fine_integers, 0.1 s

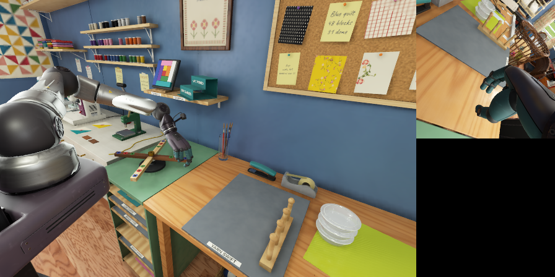R 477 -162 902, 0 1 -100, -44 -90 0, 32, tips 15 23 125, 24 70 125, 6 71 126, -10 40 66, -22 39 60. Base. Camera -187 -437 1328, 89 22 -40, 25 -97 2
47677,-16205,90166,-30547,7123,16,3244,1493,2307,12467,2365,7031,12542,601,7072,12554,-973,4009,6618,-2155,3926,5971,0,0,0

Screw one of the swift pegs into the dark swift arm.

43952,-23082,90614,-31016,4973,-41,3228,1494,2322,12503,2364,7050,12546,598,7089,12520,-962,4017,6652,-2136,3927,6002,-5,6,-1
